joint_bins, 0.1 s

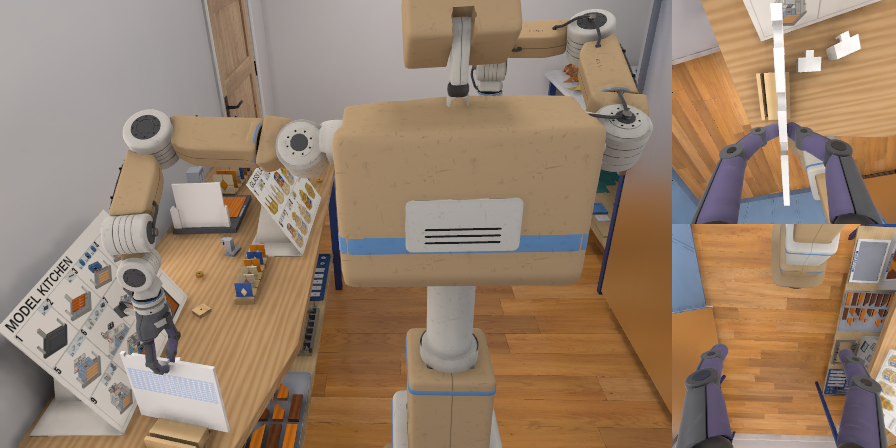R joints 115 10 -101 89 -84 25 78, 391 -119 398, 0 0 -100, 0 100 0, 126, tips 0 -74 146, 0 74 147. L joints -37 101 -109 106 55 -1 -109, -135 582 195, 0 0 -100, 98 -21 0, 1, tips 0 9 145, 0 -9 145. Torso joints 754. Base. Camera -928 121 959, 87 10 -49, 8 -99 -7

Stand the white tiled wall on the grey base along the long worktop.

128 128 128 128 128 128 128 255 128 128 128 128 128 128 126 132 123 130 134 132 133 0 128 128 128 128 128 128 128 128 128 128
